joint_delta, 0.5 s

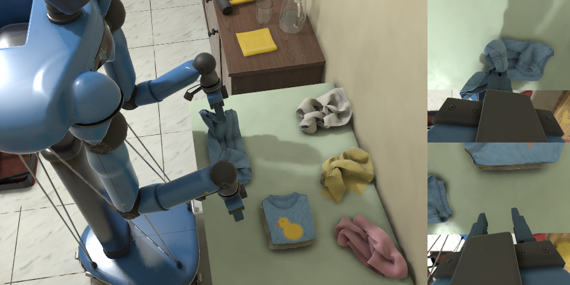R joints 7 -7 130 1 -115 -17, 390 -248 897, 15 0 -99, 18 -98 3, 49. L joints -8 -7 131 14 -112 17, 393 122 913, 17 -25 -95, 3 -97 26, 3. Torso joints 675. Base. Camera 297 -898 2172, 4 58 -81, 99 -13 -5

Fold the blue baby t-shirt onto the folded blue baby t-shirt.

R508501500501499493500 L395532482484505605497 B500500500
